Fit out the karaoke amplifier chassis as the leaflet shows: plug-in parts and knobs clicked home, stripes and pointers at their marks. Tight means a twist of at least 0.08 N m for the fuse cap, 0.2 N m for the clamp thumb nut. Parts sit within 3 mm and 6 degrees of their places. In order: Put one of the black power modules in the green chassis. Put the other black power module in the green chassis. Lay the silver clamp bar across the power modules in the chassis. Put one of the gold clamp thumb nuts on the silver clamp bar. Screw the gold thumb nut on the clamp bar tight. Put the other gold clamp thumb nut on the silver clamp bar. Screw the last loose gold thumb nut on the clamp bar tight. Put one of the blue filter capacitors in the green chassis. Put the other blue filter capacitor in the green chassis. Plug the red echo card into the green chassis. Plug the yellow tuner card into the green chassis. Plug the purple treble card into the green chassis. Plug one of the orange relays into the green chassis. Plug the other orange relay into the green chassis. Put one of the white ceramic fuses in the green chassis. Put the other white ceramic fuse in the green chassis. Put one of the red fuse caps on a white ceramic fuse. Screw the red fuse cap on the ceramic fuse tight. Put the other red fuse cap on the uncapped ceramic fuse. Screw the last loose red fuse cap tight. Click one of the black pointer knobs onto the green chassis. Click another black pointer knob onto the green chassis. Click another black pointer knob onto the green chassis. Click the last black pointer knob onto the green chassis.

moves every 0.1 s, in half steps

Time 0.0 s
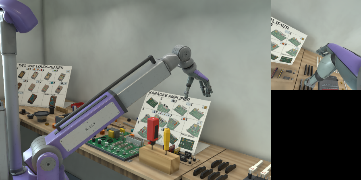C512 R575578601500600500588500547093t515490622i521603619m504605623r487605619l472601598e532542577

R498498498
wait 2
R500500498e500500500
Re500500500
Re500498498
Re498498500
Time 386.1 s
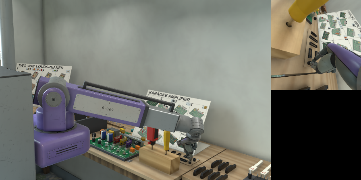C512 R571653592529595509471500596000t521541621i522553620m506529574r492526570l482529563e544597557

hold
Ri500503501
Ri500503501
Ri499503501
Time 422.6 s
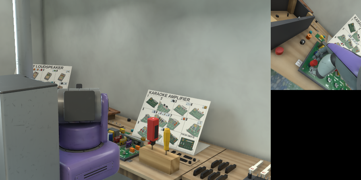C512 R447649650500600498558501581028t515526622i524569623m506568623r492531575l482532568e439592601

R500496496502394502500r500500502
R502498498502398502500r500500502
R504498500502400502500
R504496500502400502500
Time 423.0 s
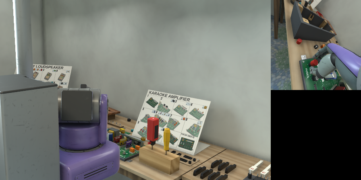C512 R447649649501600499490501600027t515526622i524569623m506568623r492531578l482532570e454592598

R504496500502392502500
R502496500502384504500
R502496500502382504500
R502496500500382504500
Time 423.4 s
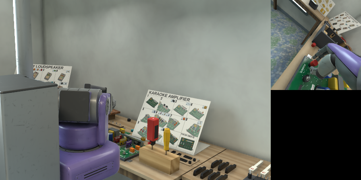C512 R447649649501600500424501565027t515526622i524569623m506568623r492531578l482532570e468592610

R502498500500380502500
R502498500498382502500
R502498498498382502500
R502498498498382502500
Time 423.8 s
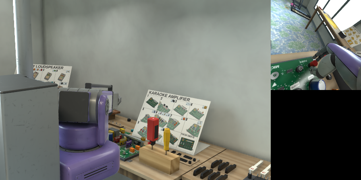C512 R447648650501600501400501499027t515526622i524569623m506568623r492531578l482532570e472593631

R502498500498380500500
R500498500498390500500
R500498500496410500500
R500496498496438500500
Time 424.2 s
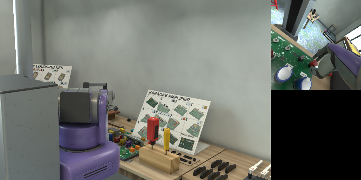C512 R448649650499600501434500425027t515526622i524569623m506568623r492531578l482532570e463593648

R500496498498466500500
hold
hold
Rt500502500i500498500
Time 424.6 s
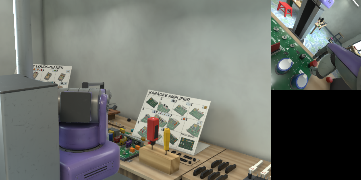C512 R448648650499600500446499416027t515526622i524569623m506568623r492531578l482532570e460593650

Rt500505500i500495500m500496500
R500498498500502498500t500505500i500495500
Rt500505500i500494499m500496500
R500498498500502500500t500500499i500494499m500496500
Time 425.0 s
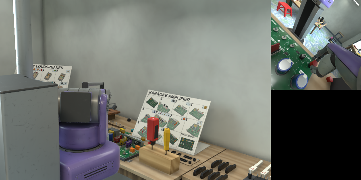C512 R448648650500600500445500417018t515530622i524562623m506564623r492531578l482532570e460593650

Rt500500499m500496500
R502498498500506500500m500496501
R502498498500514500500t500502500i500502501m501500500
R502498498502536500500t501508498i499500500m500498498r500500499l501500499
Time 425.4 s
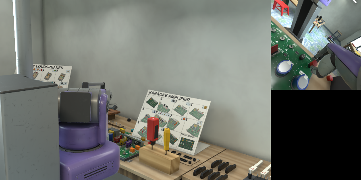C512 R448648650500600499439499421018t515529622i524561623m507562624r492531578l482532570e461594650

R500500498502560500500t501514496i499496499m500494497r500499496l501500497
R500498498500588500500t502515495i499494498m499492496l502499496
R500498498500606500500t502515495i499494498m499491496r500499496l502499496
R500498496502614502500r500499496l502500496
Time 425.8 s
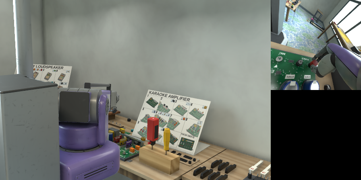C512 R448649650501600499408500462014t515532621i524560622m506562622r492530574l483531566e470593639

R500496496502616502500i499494499r500499496l501499496
R500496496502618500500m500492497r500499496l501499496
R500498498502618500500r500499496l501499496
R500498498502616500500r500499496
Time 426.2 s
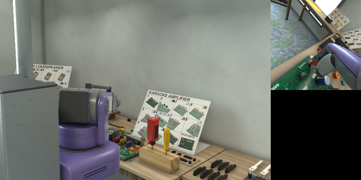C512 R447649650500600499409501541013t515532621i524560622m506561622r492529570l484530561e472593618

R500498496502616500500r500499496
R500498496502614498500r500499496l500501499
R502498496502610498500
R500498498502604498500
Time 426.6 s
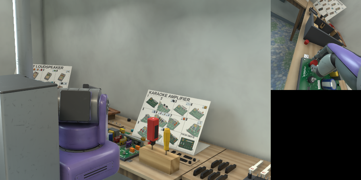C512 R447649650499600498473501596013t515533621i524560622m506562622r493528566l483530558e461592601

R500498496502600498500i498493498m500491496r499500497l500501499
R500498496502598498500
R500498498502602498500
R502498498502606496500
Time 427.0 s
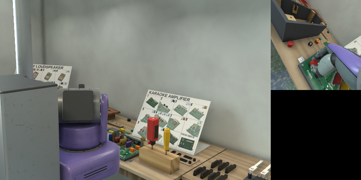C512 R447649650499600500541501591013t516533621i524561623m506562622r492528564l483531557e446592598

R502498498500612496500
R502496498500616498500
R502496498500618498500
R502496498498616498500
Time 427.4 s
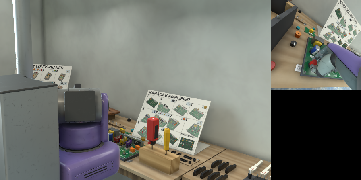C512 R447649650499600501594500535013t517533621i524561623m506561622r492528564l483531557e430593610

R502498498498616498500
R502498498498616500500
R502496498498616500500
R502496498498610500500
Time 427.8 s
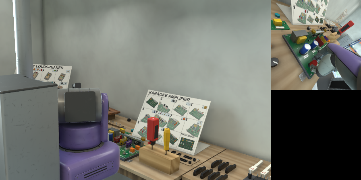C512 R448649650500600501590500456013t517532622i523560622m506561622r492528564l483531557e426593631

R502496498498590500500
R502496498498562500500t499514495m499493498r500501498
R502496496498532502500
R500496496498512502500
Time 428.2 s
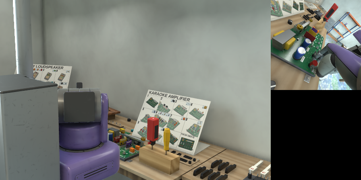C512 R448649650501600500567499426013t515532622i523560622m506561622r492528564l483531556e430594643

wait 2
Rt500510497i500496499m500496498r500500499
R500498498t500502500i500499500m500499500r500500499
R500498498502494500500t500499500i500501500m500501500r499500500l500500501
R500498498502486500500r499500500l499500500
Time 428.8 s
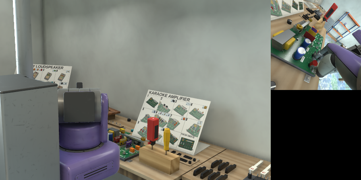C512 R448649650501600500567499426016t515531622i524561623m506562623r492529564l483531556e431594644

R500498498500466502500t500499500i500501500m500501500r500500499l501500500
R500498498500444502500i500501500r500500499l501500500
R500498498502416500500t500497500i500504500m500504500
R500498498502396500500t500496500i500506500m500507500r500500503l500501504
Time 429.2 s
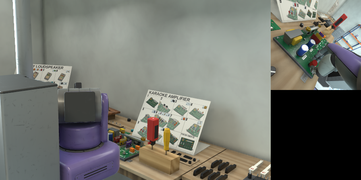C512 R448649650500600500589500454019t515529622i524563623m506563623r492528564l483531556e427593635

R500498498500384500500m500505500r500501509l500500506
R500498498502382500500t500499500m501503500l500500507
R500498498502380500500l500500509
R500496496502380500500r499502506l500501508
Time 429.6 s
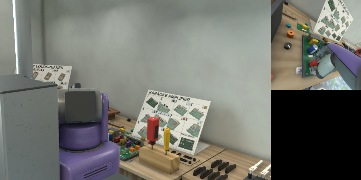C512 R447649650500600499597501523027t515526622i524568623m506569623r492529572l483531563e428593614

R502498496504382500500l500500505
R502498496504384502500l500501503
R500496498502388502500r500501501l500501502
R500496498502392502500l500501502
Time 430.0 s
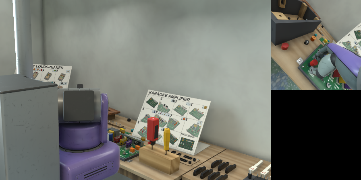C512 R447649650500600498542501591027t515526622i524568623m506569623r491531578l482532569e442592599

R502498498504398502500
R504498500504402502500
R504496500502400502500
R504496500500392504500
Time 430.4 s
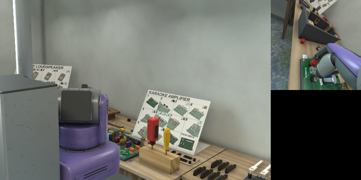C512 R447649649502600499474501596027t515526622i524568623m506569623r491532578l482532570e458592600

R504496500500386504500
R502496502502382504500
R502496500502382504500
R502496500500382504500
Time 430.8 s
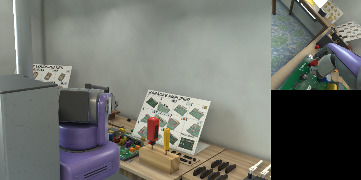C512 R447649650502600500417501556027t515526622i524568623m506569623r491532578l482532570e471593615

R502496500498382502500
R502498500498382502500
R502498500498382502500
R502496500496382502500
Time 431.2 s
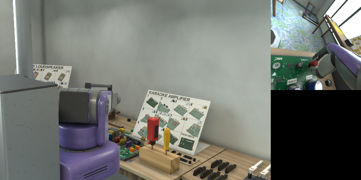C512 R448649649500600501405501469027t515526622i524568623m506569623r491532578l482532570e471593636

R500496500496390500500
R500496500498410500500
R500498500498438500500
R500498500498468500500
